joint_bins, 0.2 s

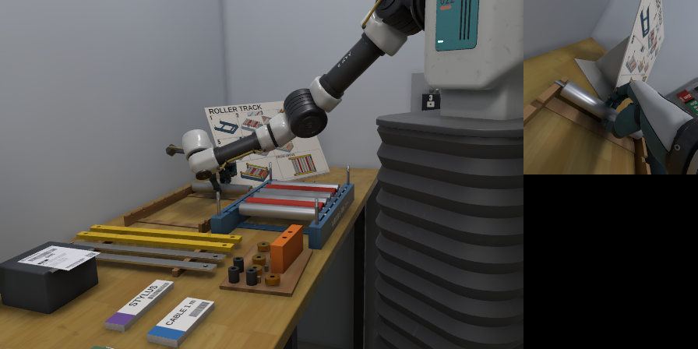R joints 21 39 39 -11 -92 117, 238 -709 31, -23 -18 -96, -74 -61 29, 25, tips 16 27 124, 23 68 125, 6 68 125, -10 40 62, -21 40 56. Torso joints 409. Base. Camera 768 564 380, -46 -86 -22, -88 47 -4

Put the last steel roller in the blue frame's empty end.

120 134 148 136 114 125 27 128 129 127 128 127 128 128 127 128 128 128 127 128 128 127 128 128 128 128
